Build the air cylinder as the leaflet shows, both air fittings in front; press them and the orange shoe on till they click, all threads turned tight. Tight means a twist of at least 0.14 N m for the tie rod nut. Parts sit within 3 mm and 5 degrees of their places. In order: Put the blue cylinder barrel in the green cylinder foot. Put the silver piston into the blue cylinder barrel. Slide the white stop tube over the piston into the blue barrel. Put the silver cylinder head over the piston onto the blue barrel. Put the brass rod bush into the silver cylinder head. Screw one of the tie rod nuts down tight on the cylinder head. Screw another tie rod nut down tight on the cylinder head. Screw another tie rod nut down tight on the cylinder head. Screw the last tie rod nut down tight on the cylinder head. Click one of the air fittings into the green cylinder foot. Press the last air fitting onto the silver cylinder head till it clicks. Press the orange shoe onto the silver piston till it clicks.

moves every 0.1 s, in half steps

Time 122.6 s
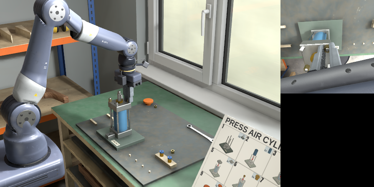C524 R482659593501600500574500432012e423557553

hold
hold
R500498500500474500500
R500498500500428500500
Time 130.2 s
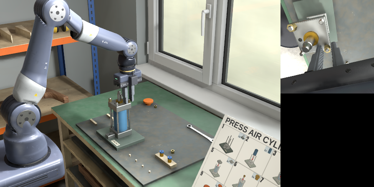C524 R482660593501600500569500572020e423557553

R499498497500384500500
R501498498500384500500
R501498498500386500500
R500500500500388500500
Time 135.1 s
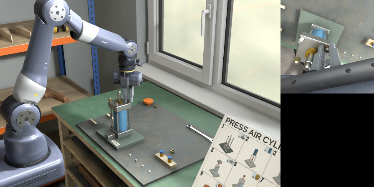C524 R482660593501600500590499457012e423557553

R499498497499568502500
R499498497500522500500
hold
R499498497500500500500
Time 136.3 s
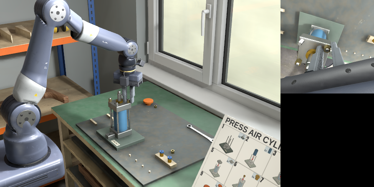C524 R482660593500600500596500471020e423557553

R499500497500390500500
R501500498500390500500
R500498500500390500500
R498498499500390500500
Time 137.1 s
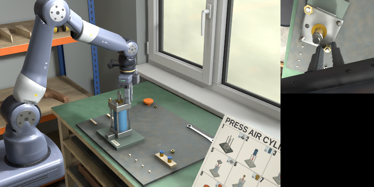C524 R482660593500600500518500598020e423557553

R498500499500390500500
R499500497500392500500
R501498498500390500500
R500498500500390500500
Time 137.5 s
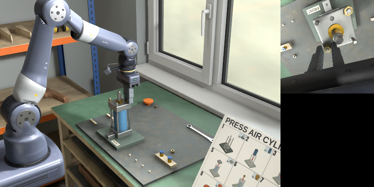C524 R482660593500600499440501580020e423557553

R498500499500390500500
R499500497500390500500
R501498498502392501500
R501498498502390501500
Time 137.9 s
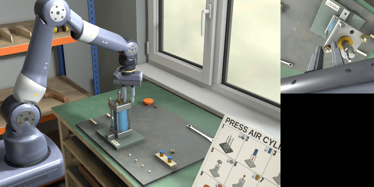C524 R482660593500600500400500508020e423557553

R498500499500398500500
R498500499501436498500
hold
R499498497500498500500
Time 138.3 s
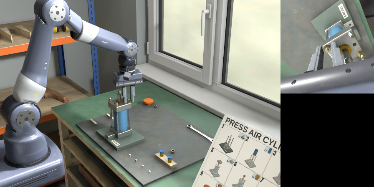C524 R482660593500600500405500470020e423557553

hold
R501498498500500500480
hold
hold
hold
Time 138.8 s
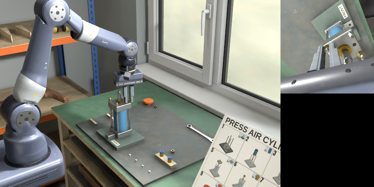C524 R482660593500600500405500470012e423557553

R500500500500508500500
R500500500500546500500
R500500500500588500500
R500500500500608500500
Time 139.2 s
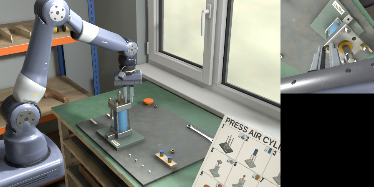C524 R482660593500600500400500504012e423557553

R500500500500610500500
R500500500500610500500
R500500500500610500500
R501500498500612500500
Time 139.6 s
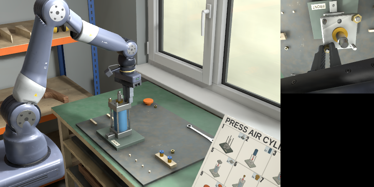C524 R482660593501600500436501577012e423557553

R501500498500610500500
R501500498500610500500
R501500498500610500500
R501500498500610500500
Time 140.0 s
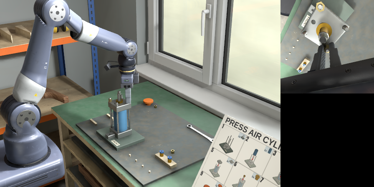C524 R482660593501600500514500599012e423557553

R501500498500612500500
R501500498500612500500
R501500498500610500500
R501500498500610500500
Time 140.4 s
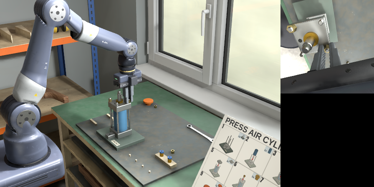C524 R482660593501600500583500555012e423557553

R501500498500608500500
R501500498500598500500
R499500497500582500500
R499500497500564500500
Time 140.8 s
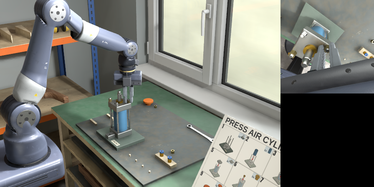C524 R482660594500600500599500486012e423557553

R499500497500546500500
R499500497500526500500
hold
hold
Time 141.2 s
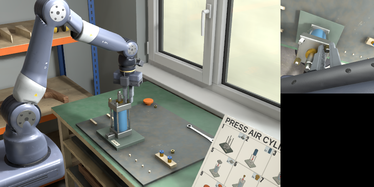C524 R482660593500600500594499465012e423557553

R499500497500502500511
hold
hold
hold
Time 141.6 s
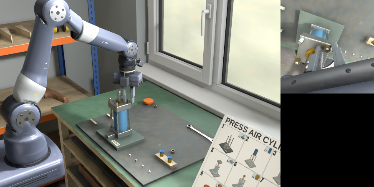C524 R482660593500600500594499465023e423557553

hold
hold
R501494498
R501476498
R501458496500496500500
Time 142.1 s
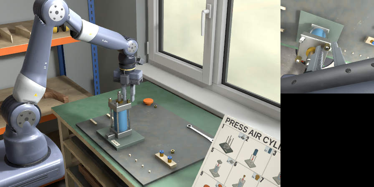C524 R482657593500600500594499465023e423556553

R515458489500474500500
R531468475502450501500
R543494465502430501500
R551518462500416500500
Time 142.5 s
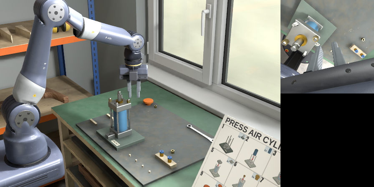C524 R490653588500600500600500506023e423556550

R556530460501412498500
R554530459501412498500
R553530458500410500500
R554530459500410500500
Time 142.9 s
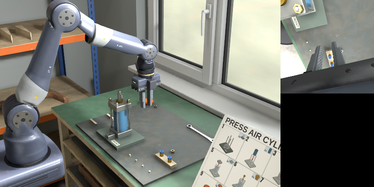C524 R502660579499600500574500567023e433560550

R563534453501410498500
R567538449501410498500
R568542447501410498500
R566546450501410498500
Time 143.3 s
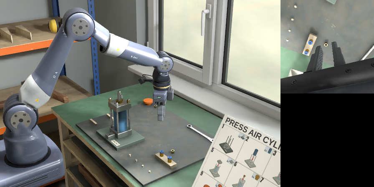C524 R517669568500600501515499599023e445567548

R558556456501414498500
R546570464499418497500
R531586475499432497500
R519594484500448500500
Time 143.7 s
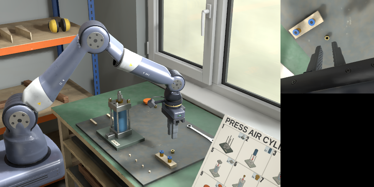C524 R526686561500600500460500592023e457578546

R507580492500464500500
R501556496501476498500
R498526499501488498500
hold
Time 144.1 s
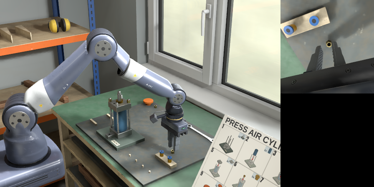C524 R527696561500600500446499584023e463585547

R498498499
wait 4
R497496501
hold
hold
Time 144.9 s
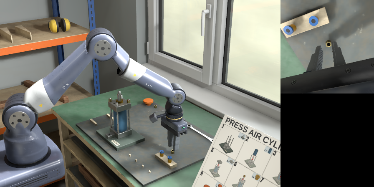C524 R527696561500600500446500584023e463584547

hold
R497508501500504500512
R496520505500508500500
R496528505500508500500
R497528501
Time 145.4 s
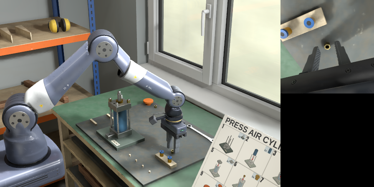C524 R526700562500600500450500587035e464586548

R498518499
hold
hold
hold
R498498499500500500465
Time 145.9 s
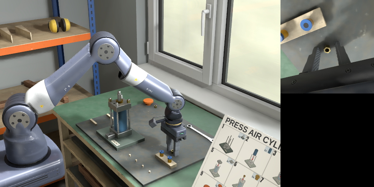C524 R526702562500600500451500587035e465588548

hold
hold
hold
hold
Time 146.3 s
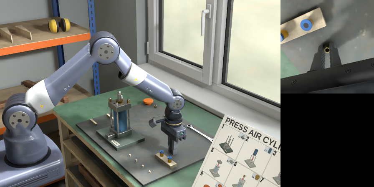C524 R526702562500600500451500587012e465588548

hold
R497488501500498500500
R495470502
R483454506500478500500
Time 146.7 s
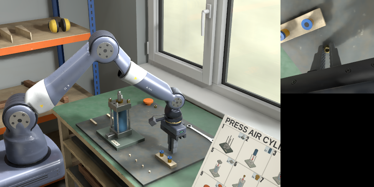C524 R526699562500600500450500586012e464586548

R465448512500446500500
R452448520500424500500
R445448522500416500500
R444448523500416500500
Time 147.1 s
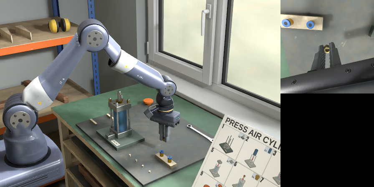C524 R516688566500600500414500550012e454576549

R444448523500416500500
R444448523500414500500
R445448522502414501500
R445448522502414501500
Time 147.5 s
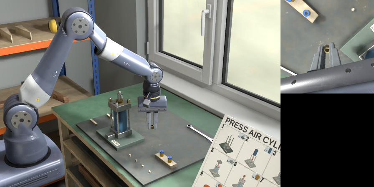C524 R504677571500600500401500488012e442566549

R445450522500416500500
R444450523500416500500
R444450523500416500500
R445450522500416500500
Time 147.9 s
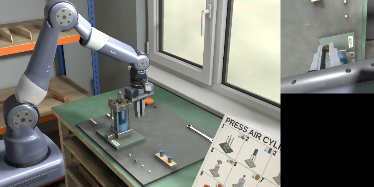C524 R492666577501600500428500430012e430558549

R445450522499414502500
R445448522499414502500
R445448522502414501500
R445450522502416501500
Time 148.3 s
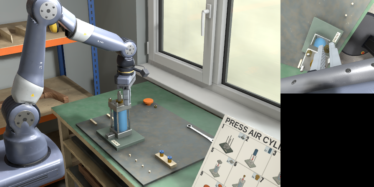C524 R480655582501600499485499401012e417553546

R445452522500418500500
R457468518500432500500
R475498510500460500500
R490514505501484503500
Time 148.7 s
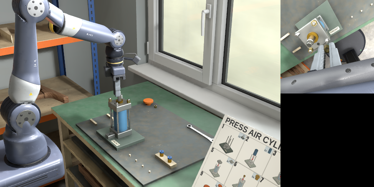C524 R471649585501600499533499406012e409551544

hold
R501502498500500500500
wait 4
R501500498
hold
hold
